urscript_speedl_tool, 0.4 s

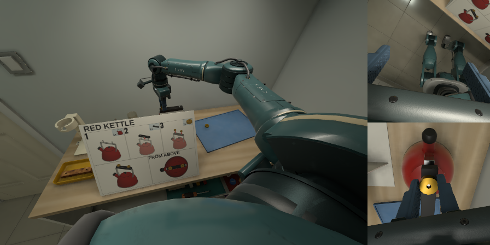R -106 374 520, -1 100 0, -47 -1 88, 25. L -363 68 66, 0 100 0, 82 0 57, 110. Base. Head -34 43. Camera 566, 0 68 73, 100 0 0

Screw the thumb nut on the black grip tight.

speedl(in_tool([0.000, 0.000, 0.010, 0.00, 0.00, 0.08]), a=5) # right
rq_move(254) # right
speedl(in_tool([0.000, 0.000, 0.000, 0.00, 0.00, 0.00]), a=5) # left
rq_move(0) # left
set_base([0.000, 0.000, 0.000])
set_head([0.00, 0.00])
